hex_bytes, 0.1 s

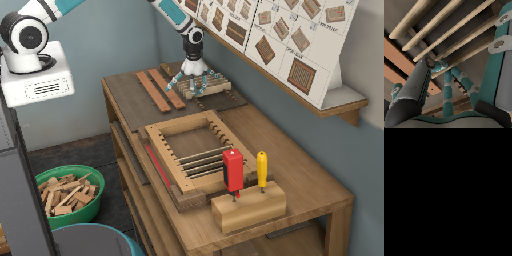R -48 832 1735, -2 100 9, 35 9 -93, 13, tips 0 -15 146, 113 -37 129, 9 11 146, -8 12 146, -112 -36 129. Base. Camera 882, -4 50 86, 100 8 0

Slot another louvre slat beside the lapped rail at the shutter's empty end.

800800800800800800E9F800800800800800800800800800800800800800800800800800800
